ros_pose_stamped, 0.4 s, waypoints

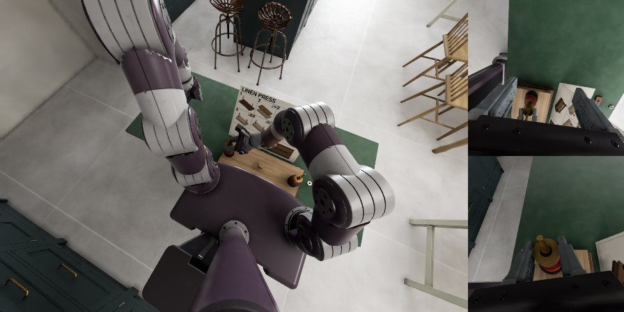R 275 202 157, -15 75 -65, 98 18 -1, 39. L 306 385 309, 0 0 -100, 100 1 0, 92. Base. Camera -8 28 858, 32 16 -93, 45 -89 0
right_pose: {position: {x: 0.2754, y: 0.2015, z: 0.1566}, orientation: {x: -0.582, y: -0.697, z: -0.263, w: 0.326}}
right_gripper: {position: 0.0389}
left_pose: {position: {x: 0.3059, y: 0.3846, z: 0.3090}, orientation: {x: 0.702, y: 0.712, z: 0.002, w: 0.001}}
left_gripper: {position: 0.0919}
base: {forward: 0.0000, left: 0.0000, turn_left: 0.000}

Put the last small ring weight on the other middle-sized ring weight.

right_pose: {position: {x: 0.2750, y: 0.2017, z: 0.1461}, orientation: {x: -0.582, y: -0.697, z: -0.263, w: 0.326}}
right_gripper: {position: 0.0289}
left_pose: {position: {x: 0.3059, y: 0.3846, z: 0.3090}, orientation: {x: 0.702, y: 0.712, z: 0.002, w: 0.000}}
base: {forward: -0.0001, left: 0.0000, turn_left: 0.000}
